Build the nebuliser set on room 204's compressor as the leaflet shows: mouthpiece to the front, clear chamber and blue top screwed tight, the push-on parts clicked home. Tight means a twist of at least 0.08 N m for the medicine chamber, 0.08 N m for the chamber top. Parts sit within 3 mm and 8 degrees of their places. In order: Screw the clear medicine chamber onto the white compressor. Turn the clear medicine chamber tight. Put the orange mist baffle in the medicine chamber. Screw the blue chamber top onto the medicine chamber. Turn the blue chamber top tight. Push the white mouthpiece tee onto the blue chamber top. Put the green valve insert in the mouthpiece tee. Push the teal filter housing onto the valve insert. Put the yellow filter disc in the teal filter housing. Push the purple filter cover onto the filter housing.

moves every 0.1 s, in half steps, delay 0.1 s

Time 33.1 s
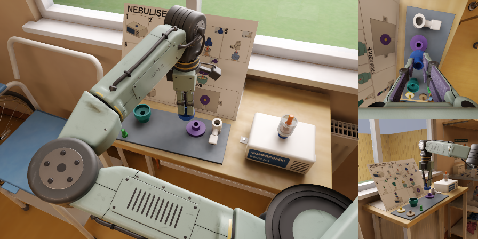C550 R506629371499600500486500401020e457584297

R604456470501490498500e526454531
R604456470501490498500
R604456470499488497500
R604454470499488497500
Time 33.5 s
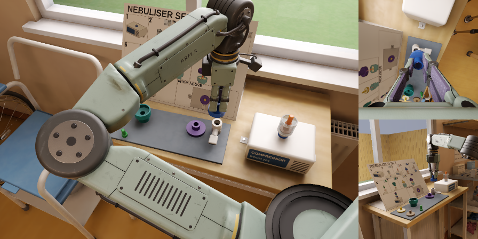C550 R527619365500600501494501400020e463574304

R604454470498488499500
R603456472500488500500
R603458472501488498500
R601460473501490498500e550472554
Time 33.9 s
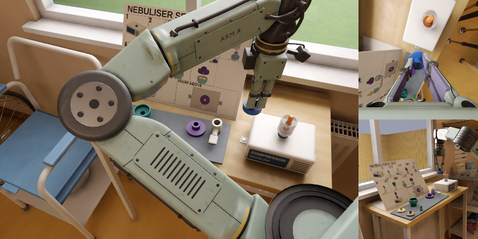C550 R549610358499600501503501400020e473563312

R592470474499492497500e550482555
R581484477499494497500e548480542
R560510483
R533530489
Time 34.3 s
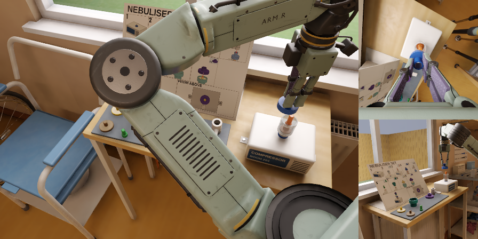C550 R565607353499600500507500400020e482559321

R513534498
R502522501
R500512500
hold
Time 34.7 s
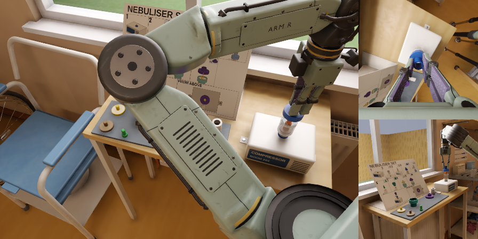C550 R567612353500600500507500400020e482560323

hold
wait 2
R500508500
R500516500
R500520500
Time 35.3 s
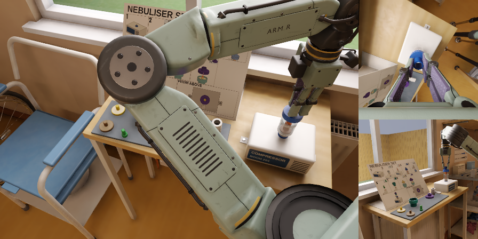C550 R567613353500600500507500400020e482561323

R500518500
R500516500
R499512502
R499510502e500512508
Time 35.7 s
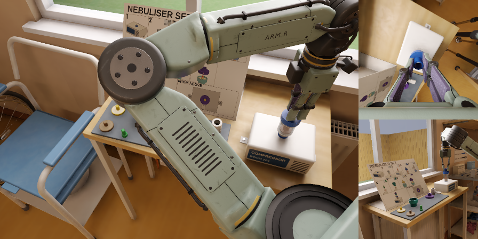C550 R567617353500600500507500400020e482562323

R500508500e498518512
Re499514510
hold
hold
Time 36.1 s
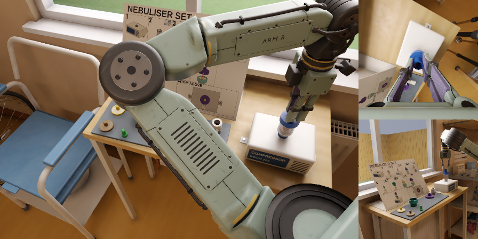C550 R567618353500600500507500400020e481565325

hold
R500504500
R500506500
R500508500
R500504500500504500500
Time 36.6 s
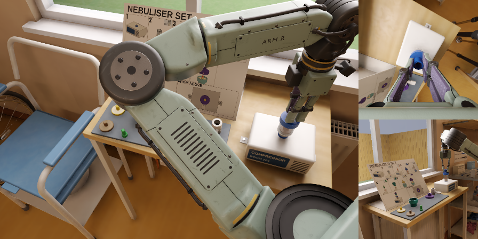C550 R567619353500600500507500400020e481565325

R502504501500524500500
R502504501500552500500
R502504501500582500500
R503504499500604500500
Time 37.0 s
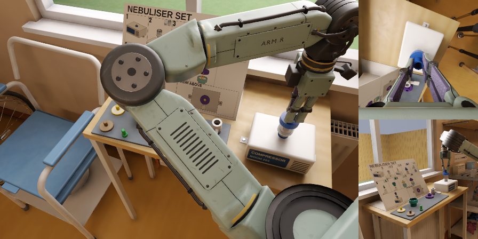C550 R567619353500600500483500401020e481570329

R501504498500614500500
R500504500500620500500e502542521
R500504500500620500500e503522511
R502504501500616500500e503504503
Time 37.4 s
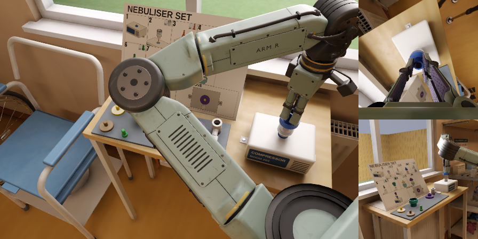C550 R567619353500600500423500436020e481578333

R500504500500616500500e501506503
R500504500500618500500e500502500
R500504500500618500500e499492496
R500504500500618500500e499498497
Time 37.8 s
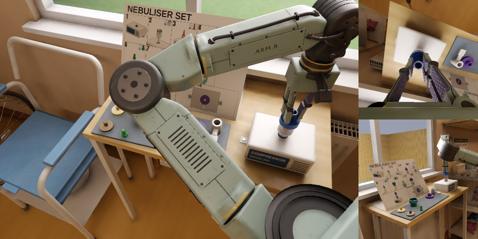C550 R567619353500600500403500523020e481579333

R500504500500616500500e502502501
R500504500499620502500e501502503
R500504500500618500500e503508505
R500504500500618500500e500502500
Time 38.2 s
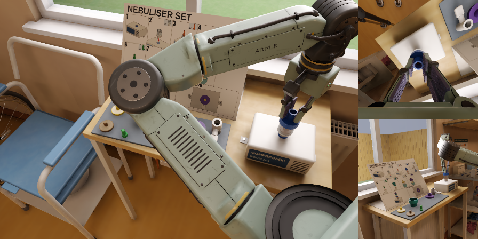C550 R567619353500600500451500587020e481579333

R502504501500618500500e499492496
R502504501500618500500e500500500
R502504501500620500500e500500500
R502504501500618500500e497504501
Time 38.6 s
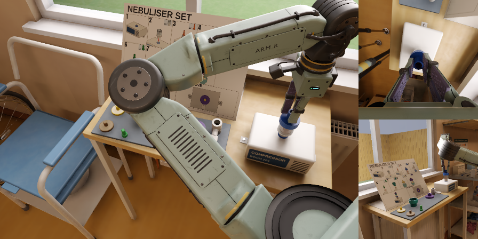C550 R567619353500600500532500595020e481579333

R502504501500616500500e499504502
R502504501500620500500e499502502
R502504501500620500500e498500499
R502504501500620500500e499496497
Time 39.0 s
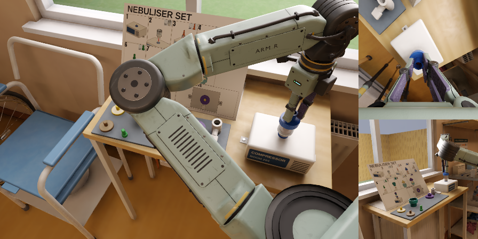C550 R567619353500600500591500542020e481579333

R502504501500620500500e499498497
R502504501500618500500e501504503
R502504501500618500500e500500500
R502504501500614500500e502512507
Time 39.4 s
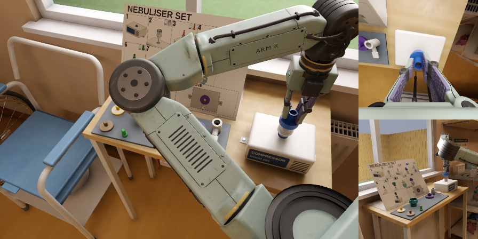C550 R567619353500600500592500461020e481579333

R502504501500598500500
R502504501500574500515e505534518
R502504501500542500500
R500502500500516500500
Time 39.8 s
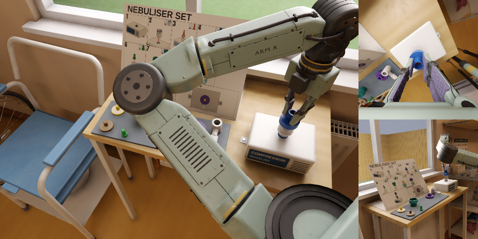C550 R567620353500600500552500415023e482584336

hold
hold
hold
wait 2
R500500500500474500500
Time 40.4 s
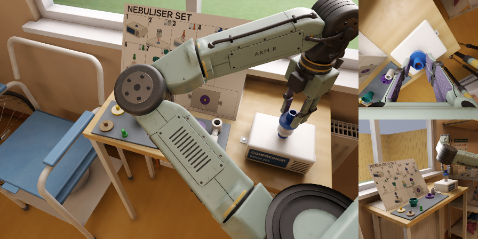C550 R567620353500600500549500413035e482584336

R500500500500444500500e496474486
R500500500500412500500e493454475
R500498500500390500500e494440467
R498498499500382500500
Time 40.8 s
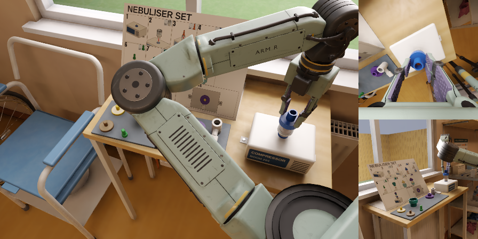C550 R567620353500600500582500443035e481576332

R499498497500376500500e496464478
R501498498501378498500e497486489
R501500498501376498500e498492493
R500500500500380500500e500500500
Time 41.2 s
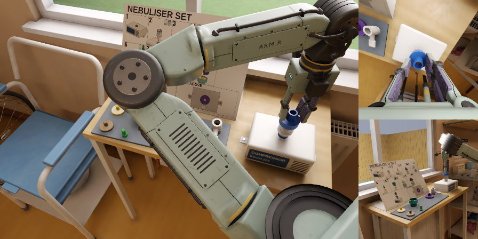C550 R567619353500600500596500527035e481570328

R500500500500378500500e501504504
R500500500500376500500e500500500
R500500500500380500500e501496498
R500500500500376500500e499504502
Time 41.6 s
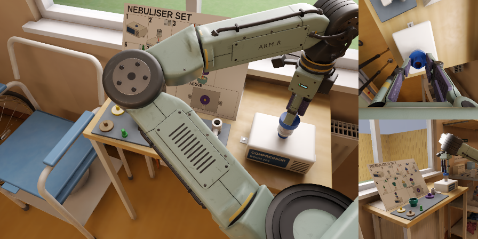C550 R567619353500600500542500591035e481570328

R500500500500378500500e499502502
R500500500500378500500e501496498
R501500498500378500500e502500501
R502500501500376500500e499504502
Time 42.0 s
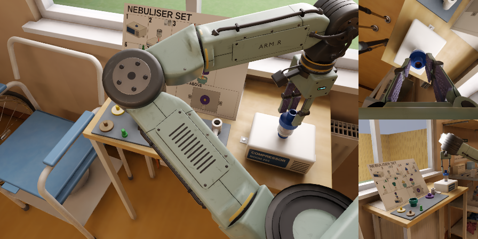C550 R567619353500600500457500590035e481570328

R502500501500384500500e500498500
R500500500500400500500e500500500
R500500500500424500479e499508504
R500500500500458500500
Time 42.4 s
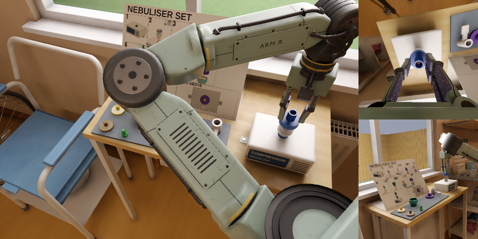C550 R567619353500600500406500535035e481571329

hold
R500500500
hold
hold
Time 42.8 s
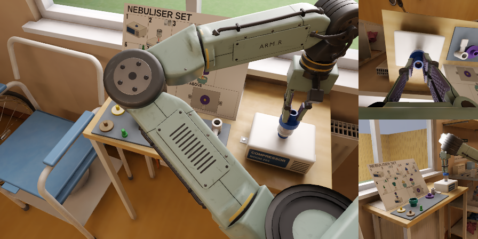C550 R567619353500600500403500523020e481571329

R500500500501504498500
R500500500501526498500
R502500501500554500500
R502500501500586500500
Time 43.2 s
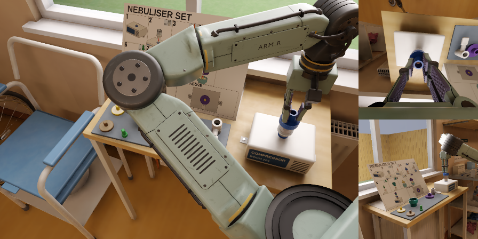C550 R567619353500600500406500535020e481574330

R500500500500610500500e502534520
R500500500500620500500e501516509
R500500500500620500500e500500500
R502500501500622500500e499502502
